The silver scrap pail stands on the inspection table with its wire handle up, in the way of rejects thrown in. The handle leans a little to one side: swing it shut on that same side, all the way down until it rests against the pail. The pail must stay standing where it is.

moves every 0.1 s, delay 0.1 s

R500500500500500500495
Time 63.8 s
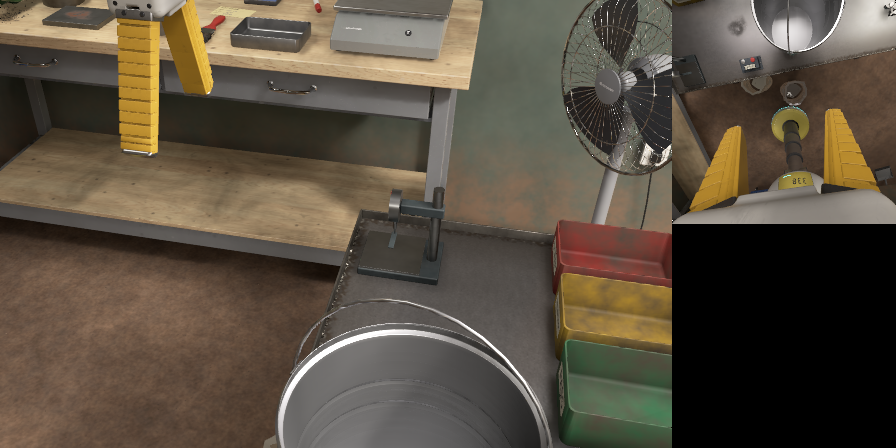C535 R458583406500600500478500402111e364472432

R507501498499501499500
R517503495496503496484
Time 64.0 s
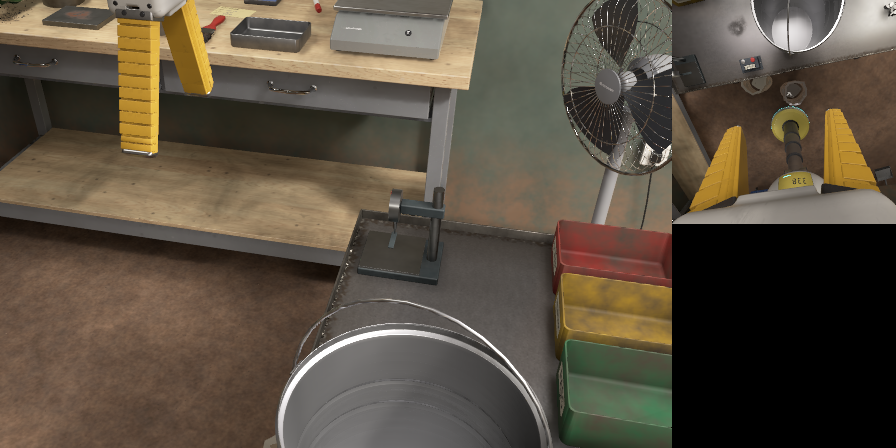C535 R458583406500600500478500403111e364472432

R530506490493505494500
R541509486491507492470
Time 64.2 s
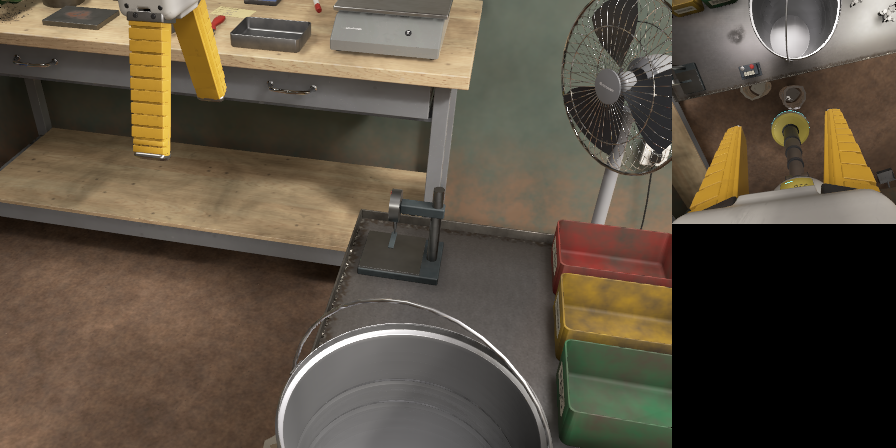C535 R463584404504600496475497403103e366472431

R549511484490508490500
R554513482489509488489
